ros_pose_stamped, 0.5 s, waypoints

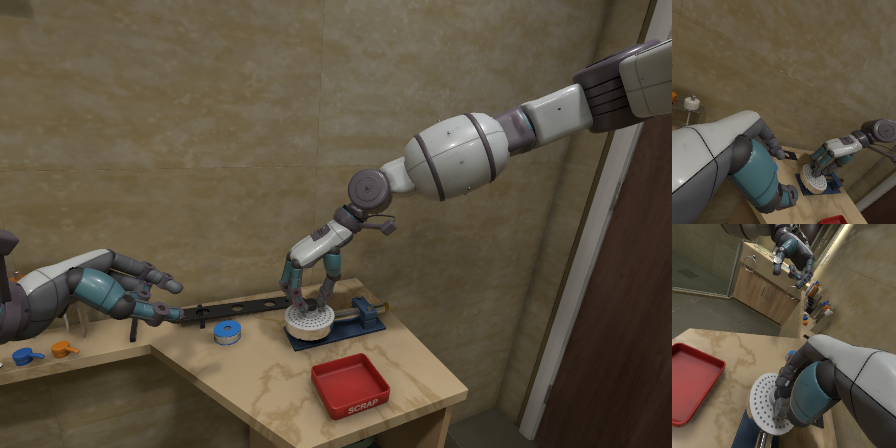R 621 -175 88, 1 0 -100, 32 95 0, 18, tips 22 40 153, 34 77 155, 9 78 154. L 577 92 195, -14 -86 -49, -98 18 -4, 29, tips 21 -24 153, 22 -92 154, 8 -54 93. Base. Camera 98 157 476, 76 -56 -33, -57 -82 6
right_pose: {position: {x: 0.6206, y: -0.1753, z: 0.0877}, orientation: {x: 0.160, y: 0.987, z: 0.001, w: 0.002}}
right_gripper: {position: 0.0176}
right_thumb: {thumb_x: 0.0219, thumb_y: 0.0396, thumb_z: 0.1530}
right_index: {index_x: 0.0338, index_y: 0.0774, index_z: 0.1547}
right_middle: {middle_x: 0.0086, middle_y: 0.0779, middle_z: 0.1543}
left_pose: {position: {x: 0.5772, y: 0.0922, z: 0.1946}, orientation: {x: 0.545, y: -0.671, z: 0.336, w: 0.374}}
left_gripper: {position: 0.0289}
left_thumb: {thumb_x: 0.0209, thumb_y: -0.0239, thumb_z: 0.1532}
left_index: {index_x: 0.0217, index_y: -0.0924, index_z: 0.1544}
left_middle: {middle_x: 0.0082, middle_y: -0.0540, middle_z: 0.0928}
base: {forward: 0.0000, left: 0.0000, turn_left: 0.000}

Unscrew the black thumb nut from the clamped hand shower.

right_pose: {position: {x: 0.6233, y: -0.1748, z: 0.0877}, orientation: {x: -0.202, y: 0.979, z: -0.001, w: 0.000}}
right_gripper: {position: 0.0029}
right_thumb: {thumb_x: 0.0220, thumb_y: 0.0615, thumb_z: 0.1459}
right_index: {index_x: 0.0317, index_y: 0.0656, index_z: 0.1511}
right_middle: {middle_x: 0.0083, middle_y: 0.0674, middle_z: 0.1500}
left_pose: {position: {x: 0.5770, y: 0.0932, z: 0.1938}, orientation: {x: 0.548, y: -0.668, z: 0.336, w: 0.374}}
left_gripper: {position: 0.0291}
left_thumb: {thumb_x: 0.0207, thumb_y: -0.0234, thumb_z: 0.1531}
left_index: {index_x: 0.0218, index_y: -0.0917, index_z: 0.1549}
left_middle: {middle_x: 0.0081, middle_y: -0.0541, middle_z: 0.0926}
base: {forward: -0.0008, left: 0.0005, turn_left: 0.000}
